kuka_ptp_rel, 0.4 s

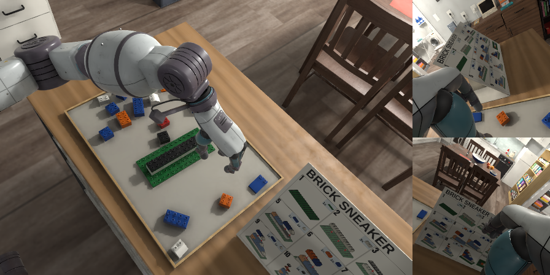R joints 121 67 -38 104 -102 105 -152, 671 -452 365, 0 0 -100, 100 0 0, 119, tips 21 -14 152, 30 130 154, 6 130 155. L joints 117 21 -59 91 81 -79 0, 784 -105 180, 1 -3 -100, -43 90 -3, 29, tips 21 -24 153, 22 -91 155, 9 -55 92. Torso joints 286. Base. Camera 505 -319 848, 37 36 -85, 82 -56 12

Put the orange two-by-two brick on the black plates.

R: PTP_REL {A1 -0.09, A2 0.02, A3 -0.02, A4 0.06, A5 -0.01, A6 -0.06, A7 0.03}
L: PTP_REL {A1 3.53, A2 -5.27, A3 -1.64, A4 -5.36, A5 -4.77, A6 -0.08, A7 7.85}
L: GRIP(25.1)
L: SET_thumb({thumb_x 0.0, thumb_y -1.1, thumb_z -0.1})
L: SET_index({index_x 0.2, index_y 2.4, index_z -0.2})
L: SET_middle({middle_x -1.0, middle_y -0.2, middle_z 0.0})
